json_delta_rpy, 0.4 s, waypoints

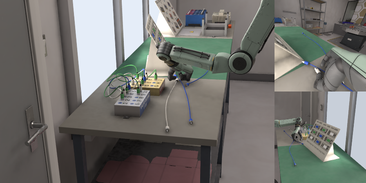R 539 -267 15, 26 -40 -88, -83 -55 0, 13, tips 22 34 128, 23 79 130, 8 52 89, -13 48 79. Base. Camera 274 1637 673, 23 -91 -35, -97 -23 -4

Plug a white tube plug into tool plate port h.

{"arm": {"position": {"x": 4.3, "y": -5.4, "z": -15.7}, "rotation": {"roll": -0.1, "pitch": 0.0, "yaw": -1.3}, "grip": 0.12, "thumb": {"thumb_x": 0.0, "thumb_y": -0.2, "thumb_z": 0.0}, "index": {"index_x": -0.4, "index_y": 0.0, "index_z": -0.1}, "middle": {"middle_x": -0.3, "middle_y": 0.3, "middle_z": -0.2}, "ring": {"ring_x": 0.0, "ring_y": 0.0, "ring_z": -0.7}}}
